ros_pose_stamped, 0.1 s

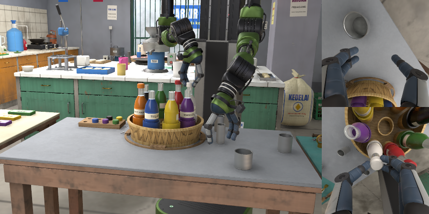R 357 54 990, 0 -5 -100, -21 -98 5, 19, tips 0 -18 144, 12 18 146, -12 18 146. L 596 290 858, 0 0 -100, 89 -45 0, 76, tips 0 47 146, 12 -46 147, -12 -46 147. Base. Camera 1627 663 1210, -84 -50 -23, -51 86 1
right_pose: {position: {x: 0.3570, y: 0.0544, z: 0.9899}, orientation: {x: 0.994, y: -0.103, z: 0.002, w: 0.024}}
right_gripper: {position: 0.0190}
right_thumb: {thumb_x: 0.0000, thumb_y: -0.0178, thumb_z: 0.1440}
right_index: {index_x: 0.0115, index_y: 0.0185, index_z: 0.1461}
right_middle: {middle_x: -0.0115, middle_y: 0.0183, middle_z: 0.1455}
left_pose: {position: {x: 0.5963, y: 0.2900, z: 0.8583}, orientation: {x: -0.851, y: -0.525, z: 0.000, w: 0.000}}
left_gripper: {position: 0.0756}
left_thumb: {thumb_x: 0.0000, thumb_y: 0.0467, thumb_z: 0.1455}
left_index: {index_x: 0.0115, index_y: -0.0460, index_z: 0.1467}
left_middle: {middle_x: -0.0115, middle_y: -0.0459, middle_z: 0.1468}
base: {forward: 0.0000, left: 0.0000, turn_left: 0.000}

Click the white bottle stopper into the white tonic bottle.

right_pose: {position: {x: 0.3570, y: 0.0534, z: 0.9756}, orientation: {x: 0.994, y: -0.103, z: 0.000, w: 0.026}}
right_gripper: {position: 0.0041}
right_thumb: {thumb_x: 0.0000, thumb_y: 0.0102, thumb_z: 0.1290}
right_index: {index_x: 0.0115, index_y: -0.0055, index_z: 0.1361}
right_middle: {middle_x: -0.0115, middle_y: -0.0037, middle_z: 0.1365}
left_pose: {position: {x: 0.5970, y: 0.2902, z: 0.8578}, orientation: {x: -0.851, y: -0.525, z: 0.000, w: 0.000}}
left_gripper: {position: 0.0757}
left_thumb: {thumb_x: 0.0000, thumb_y: 0.0470, thumb_z: 0.1455}
left_index: {index_x: 0.0115, index_y: -0.0458, index_z: 0.1459}
left_middle: {middle_x: -0.0115, middle_y: -0.0466, middle_z: 0.1468}
base: {forward: 0.0000, left: -0.0002, turn_left: 0.000}
